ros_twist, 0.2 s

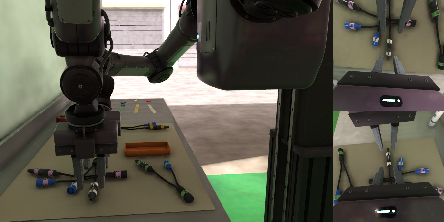R 371 -27 870, 0 65 -76, 100 0 0, 29. L 372 60 866, 0 -17 -99, -100 0 0, 29. Base. Camera 292 654 1136, -11 -97 -22, -99 12 0

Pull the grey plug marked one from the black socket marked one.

right_twist: {linear: {x: 0.008, y: 0.037, z: -0.020}, angular: {x: 0.00, y: 0.00, z: 0.00}}
right_gripper: {position: 0.029}
left_twist: {linear: {x: 0.006, y: 0.002, z: -0.014}, angular: {x: 0.00, y: 0.00, z: 0.00}}
left_gripper: {position: 0.029}
cmd_vel: {linear: {x: 0.000, y: 0.000}, angular: {z: 0.00}}
